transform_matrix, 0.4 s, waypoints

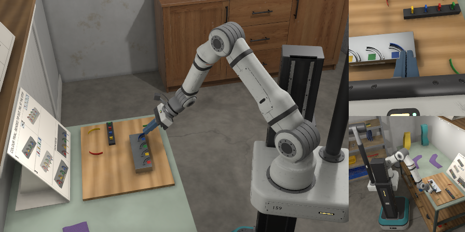R -172 -574 841, 27 -72 -64, -93 -37 1, 1. Base. Camera 1150 -166 1877, -80 -17 -57, -19 98 -4
matrix: 0.244 -0.930 0.274 -0.172 -0.592 -0.366 -0.718 -0.574 0.768 0.013 -0.640 0.841; gripper: 0.001
base: 0.000 0.000 0.000

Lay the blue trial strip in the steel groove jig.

matrix: 0.244 -0.931 0.273 -0.171 -0.602 -0.366 -0.710 -0.573 0.760 0.009 -0.649 0.836; gripper: 0.017
